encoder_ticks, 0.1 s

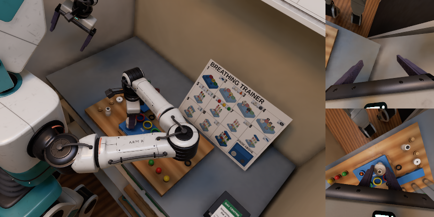R joints 102 52 -103 121 -86 83 -64, 385 -205 102, 1 -1 -100, 74 67 0, 43. L joints 138 8 -137 82 -48 95 -116, 454 194 271, -12 44 -89, -30 84 45, 128. Torso joints 333. Base. Camera -121 -554 993, 57 25 -78, 55 -82 14
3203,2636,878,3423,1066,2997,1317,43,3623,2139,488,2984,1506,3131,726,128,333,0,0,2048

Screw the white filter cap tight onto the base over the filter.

3192,2631,874,3430,1059,2988,1330,34,3624,2140,488,2985,1506,3131,727,128,334,0,0,2048
